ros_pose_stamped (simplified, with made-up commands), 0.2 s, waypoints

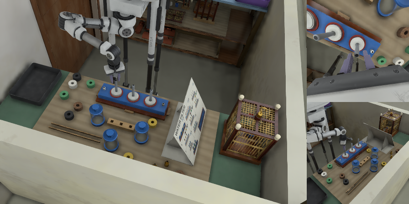R 561 49 198, 0 0 -100, 64 -76 0, 32. Base. Camera 1562 504 1446, -59 -12 -80, -29 96 7
pose: {position: {x: 0.5612, y: 0.0491, z: 0.1976}, orientation: {x: -0.939, y: -0.343, z: -0.002, w: 0.001}}
gripper: {position: 0.0317}
base: {forward: 0.0000, left: 0.0000, turn_left: 0.000}

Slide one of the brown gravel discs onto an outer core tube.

pose: {position: {x: 0.5849, y: 0.0380, z: 0.2266}, orientation: {x: -0.942, y: -0.335, z: -0.002, w: 0.001}}
gripper: {position: 0.0717}
